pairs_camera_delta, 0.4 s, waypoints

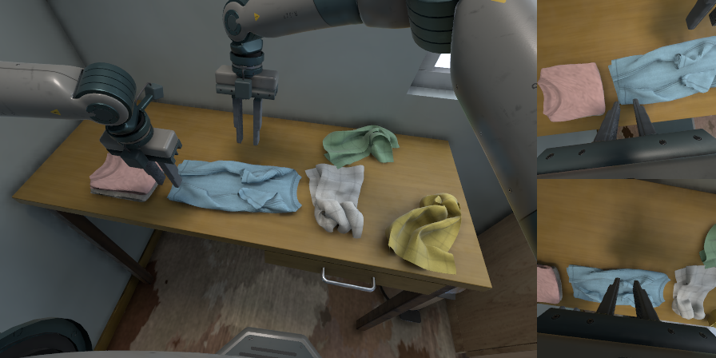R -51 -103 661, -4 75 66, 98 15 -11, 31. L -234 2 616, 2 49 87, 98 15 -11, 30. Base. Head 7 53. Camera 1414, 0 -60 -80

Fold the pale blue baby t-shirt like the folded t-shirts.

R: position x=+37 y=+0 z=+0 rotation rx=-0.1 ry=+2.0 rz=+2.5 | L: position x=+31 y=-9 z=+6 rotation rx=-0.2 ry=+2.1 rz=+2.8 | base forward=+0 left=+1 turn_left=+2.5 | head pan=-0.1 tilt=-0.1
